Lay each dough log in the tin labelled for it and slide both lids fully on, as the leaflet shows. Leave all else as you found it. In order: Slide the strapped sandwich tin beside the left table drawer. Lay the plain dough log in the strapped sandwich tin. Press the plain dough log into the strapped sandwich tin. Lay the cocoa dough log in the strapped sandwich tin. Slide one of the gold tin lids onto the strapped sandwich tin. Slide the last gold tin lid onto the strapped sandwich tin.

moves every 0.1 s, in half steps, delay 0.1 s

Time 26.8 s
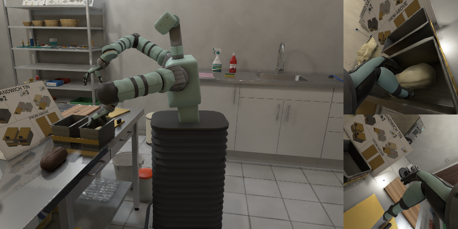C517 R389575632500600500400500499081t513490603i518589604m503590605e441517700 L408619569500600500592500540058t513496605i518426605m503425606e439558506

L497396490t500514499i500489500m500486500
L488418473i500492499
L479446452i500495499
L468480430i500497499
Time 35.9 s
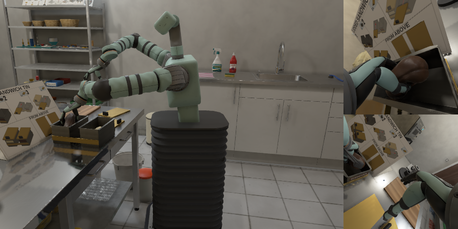C517 R388575632500600500400500499081t513490603i518589604m503590605e441517700 L371618577500600500591500541035t514481605i518435605m503434606e431560522

L504540499i500499500
L502530500t499497499
L502528500t499497500
L504514499t499500500i500498500m500501499
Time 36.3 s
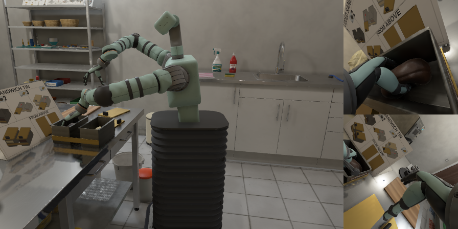C517 R389575632500600500400500499081t513490603i518589604m503590605e441517700 L371628577500600499591500540037t513483604i518434605m503434606e431566523

L504502499t500507500i500494500m500495500
Lt500512500i500492500m500492500
Lt500512500m500493500
Lt500507500
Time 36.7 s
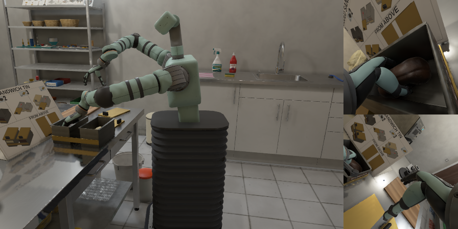C517 R389575632500600500400500499081t513490603i518589604m503590605e441517700 L372629577500600500591500540051t513491605i518428605m503428605e432568524

hold
Li500499500
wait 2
L502474500e496482501
L502446500
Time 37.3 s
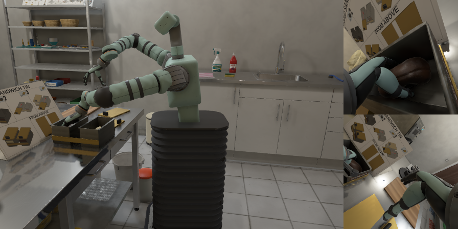C517 R389575632500600500400500499081t513490603i518589604m503590605e441517700 L372629577500600500591500540058t513496605i518426605m503425605e432568524

L502418502
L502400500t500498500i500503500m500503500
L504392499t500492500i500509500m500508500
L504392499t500489500i500512500m500512500
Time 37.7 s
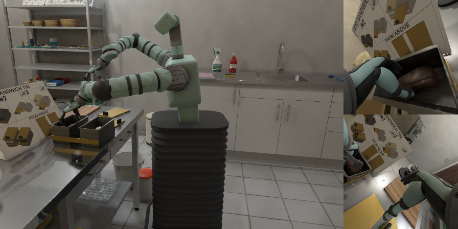C517 R389575632500600500400500499081t513490603i518589604m503590605e441517700 L371613577499600500591501541058t513496605i518426605m503426605e431558522

L502412500t500489500i500512500m500512500
L502436500t500490500i500505500m500505500
L502466502t500497500i500505500m500505500
Lt500497500
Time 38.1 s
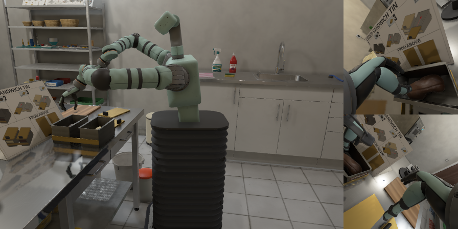C517 R389575632500600500400500499081t513490603i518589604m503590605e441517700 L372595577500600500591500540033t513484605i518439605m503438605e431548521

L502496500t500498499
Lt500492498i500505499m500503499
Lt500498500i500501500m500501500
Li500499500 B497497493
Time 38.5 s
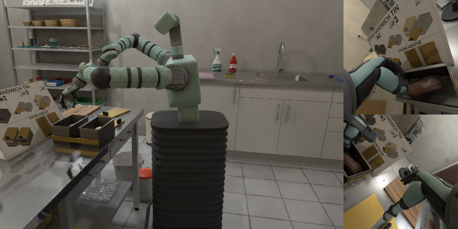C517 R389575632500600500400500499081t513490603i518589604m503590605e441517700 L372594577500600500591500541023t513478604i518444605m503442605e431547521

B492493481
Lt500501500 B487488468
B482483456
B477479445
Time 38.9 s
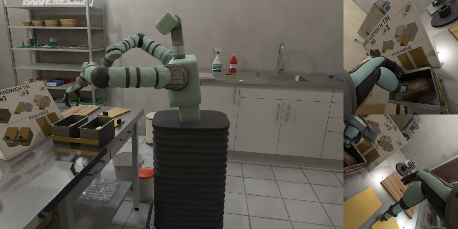C517 R394576644500600500400500506081t513490603i518589604m503590605e449516708 L374594591500600500594500534025t513479604i518442605m503442605e429547529

B473476436
B470474430
B468473427
B468472426
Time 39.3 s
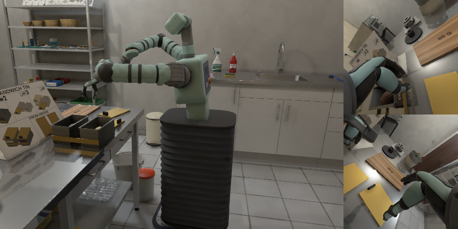C517 R417575680500600500403500526081t513490603i518589604m503590605e481516729 L386594631500600500599500514025t513479604i518442605m503442605e428547557

B469473428
B471474431
B474477438
B478480448
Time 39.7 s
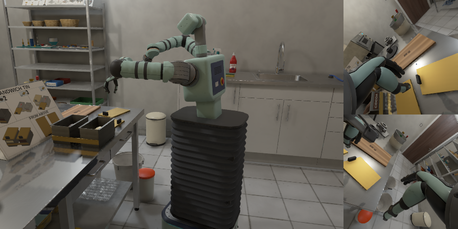C517 R449575711500600500411500546081t513490603i518589604m503590605e522517745 L408594670500600499600500493025t513479604i518442605m503442605e433547589

B482484458
B488489471
B494494485
hold
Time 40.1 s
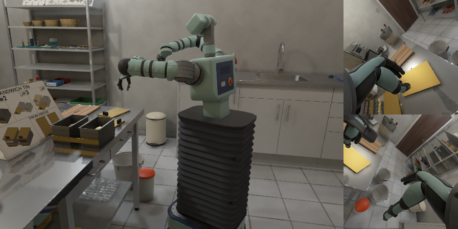C517 R468575724500600500417500556081t513490603i518589604m503590605e548517751 L423593688499600500598501482025t513479604i518442605m503442605e439547608

hold
hold
hold
hold
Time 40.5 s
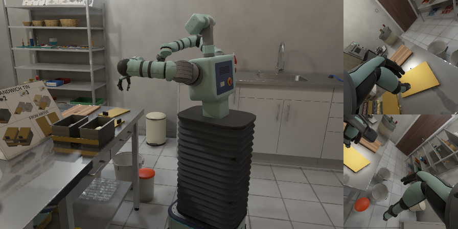C517 R467576724500600500417500556081t513490603i518589604m503590605e550517751 L422594688500600500598500482025t513479604i518442605m503442605e440547609

hold
hold
hold
L495502495500494498500
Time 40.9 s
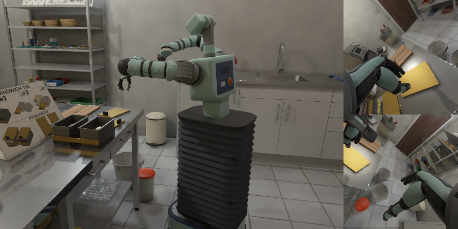C517 R468575724500600500417500556081t513490603i518589604m503590605e550517751 L423594688500600500598500482025t513479604i518442605m503442605e440547609

L490506489499486496500
L484512484499476492500
L477518479499470490500
L475520477501468490500
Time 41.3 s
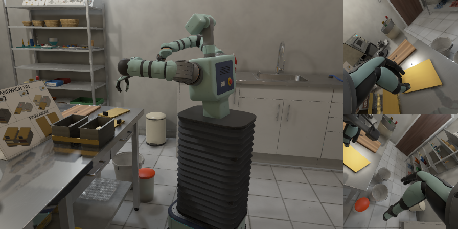C517 R468575724500600500417500556081t513490603i518589604m503590605e550517751 L420596686504600499600496495025t513479604i518442605m503442605e440547609

L473520477501466490500
L473520477501466490500
L475520477503468490500
L474520475503468490500
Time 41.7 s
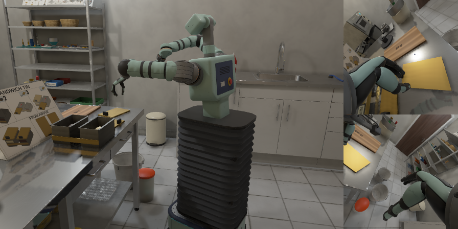C517 R468575724500600500417500556081t513490603i518589604m503590605e550517751 L414602681513599502597487520025t513479604i518442605m503442605e440549610

L474520475503466490500
L474520475505466491500
L475520477505466491500
L473520477505466491500
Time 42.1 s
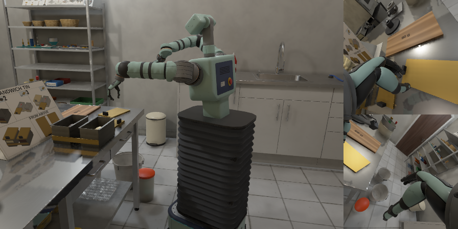C517 R468575724500600500417500556081t513490603i518589604m503590605e550517751 L408607676519598510588479543025t513479604i518442605m503442605e440551610

L472520475505468491500
L476520475507468491500
L476520475507466493500
L474520475507466493500
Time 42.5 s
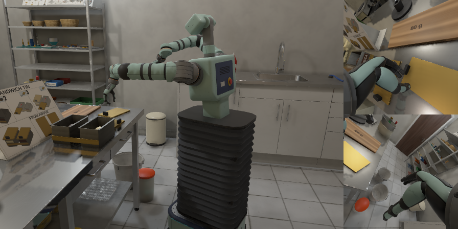C517 R468575724500600500417500556081t513490603i518589604m503590605e550517751 L402612672523596519572470563025t513479604i518442605m503442605e440553610

L477520477509468493500
L477520477509468495500
L479518477507470495500
L483514480506476497500
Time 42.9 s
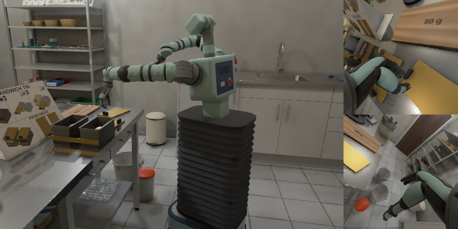C517 R468575724500600500417500556081t513490603i518589604m503590605e550517751 L396617667521593531552462576025t513479604i518442605m503442605e440556609

L488510487504482499500
L495504493504490499500
hold
L504496497500500500500
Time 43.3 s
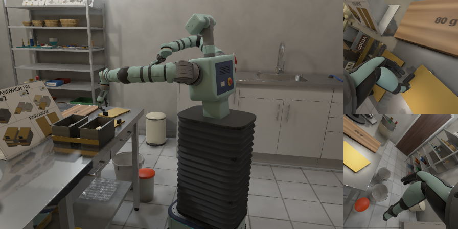C517 R468575724500600500417500556081t513490603i518589604m503590605e550517751 L393620665519591536543459581025t513479604i518442605m503442605e440558609

L504496499
hold
hold
hold
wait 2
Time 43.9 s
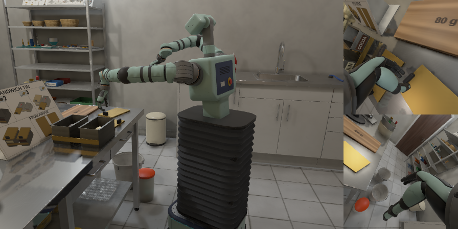C517 R468575724500600500417500556081t513490603i518589604m503590605e550517751 L393620665519591536543459581025t513479604i518442605m503442605e440558609

L504496499
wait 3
L502508500
L502522500
L502532498
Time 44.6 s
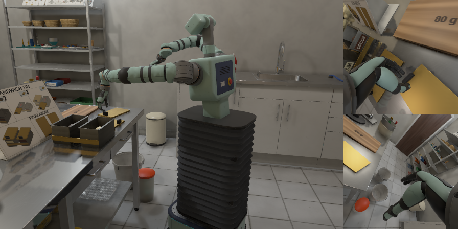C517 R468575724500600500417500556081t513490603i518589604m503590605e550517751 L393621665519591536543459581025t513479604i518442605m503442605e440559609

L502534498
L504530499
L504526497
L504514497
